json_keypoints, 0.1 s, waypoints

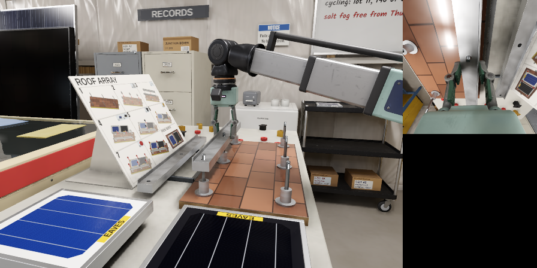R 83 674 979, 1 -2 -100, -33 94 -2, 36. Base. Camera -613 271 1157, 80 56 -22, 57 -82 0
{"arm": {"points": [82.5, 676.2, 1099.0, 92.7, 647.4, 979.7, 74.1, 700.1, 978.4]}, "base": [0.0, 0.0, 0.000]}

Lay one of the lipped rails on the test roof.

{"arm": {"points": [82.4, 676.5, 1087.9, 91.0, 652.3, 968.4, 75.7, 695.4, 967.4]}, "base": [-0.5, -0.2, 0.000]}
